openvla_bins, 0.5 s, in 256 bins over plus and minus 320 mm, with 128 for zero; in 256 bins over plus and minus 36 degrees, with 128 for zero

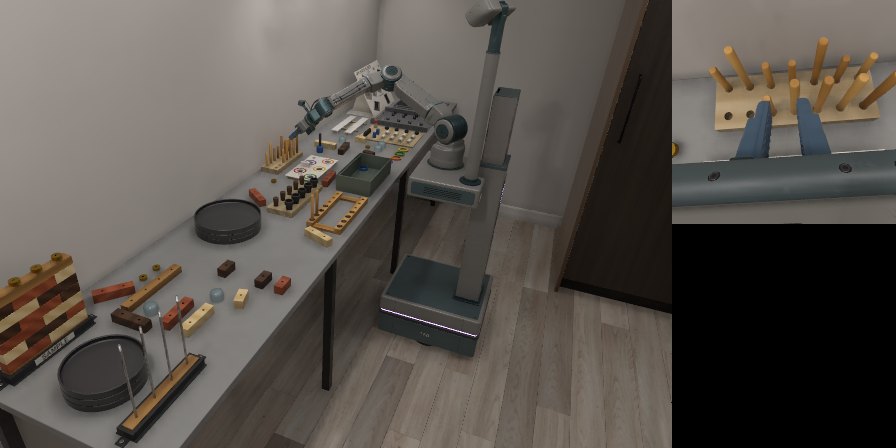R -202 -415 2374, -67 46 59, 40 -45 80, 22. Base. Camera 980, 3 -87 -50

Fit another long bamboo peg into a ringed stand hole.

126 125 132 128 128 128 51 128 128 128
